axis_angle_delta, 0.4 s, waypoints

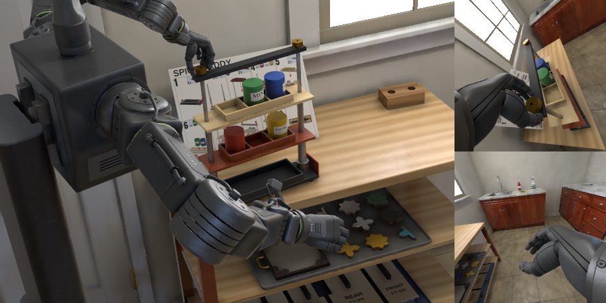R 371 -330 302, 46 54 -71, 76 -64 0, 24, tips 13 21 104, 18 58 106, 3 58 105, -11 58 103, -23 60 91. L 441 250 423, 0 0 -100, -98 -20 0, 37, tips 13 -15 104, 18 -64 105, 3 -64 105, -11 -65 102, -23 -66 92. Base. Camera -359 -1280 1234, 41 74 -52, 84 -53 -9

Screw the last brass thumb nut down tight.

right position: -0.1 0.1 0.0
left position: -0.1 0.1 0.0; rotation: 0.31 -0.07 0.95 0.2; gripper: 3.1; thumb: 0.0 -0.5 0.0; index: 0.0 0.5 0.0; middle: 0.0 0.5 0.0; ring: 0.0 0.5 0.0; little: 0.0 0.5 0.0
base: 0.0 0.0 0.0
